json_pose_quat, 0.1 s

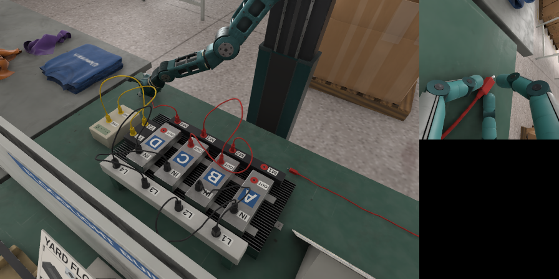R 222 -516 20, -42 -68 -60, -89 21 40, 22, tips 0 -19 152, 18 10 153, -17 10 152. Base. Camera 902 279 769, -57 -36 -74, -56 83 3
{"arm": {"position": [0.222, -0.516, 0.020], "rotation": [0.435, 0.620, -0.644, 0.110], "gripper": 0.022, "thumb": [0.000, -0.019, 0.152], "index": [0.018, 0.010, 0.153], "middle": [-0.017, 0.010, 0.152]}, "base": [0.000, 0.000, 0.000]}

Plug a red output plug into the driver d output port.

{"arm": {"position": [0.221, -0.517, 0.015], "rotation": [0.432, 0.621, -0.645, 0.104], "gripper": 0.023, "thumb": [0.000, -0.018, 0.152], "index": [0.015, 0.009, 0.153], "middle": [-0.016, 0.009, 0.152]}}
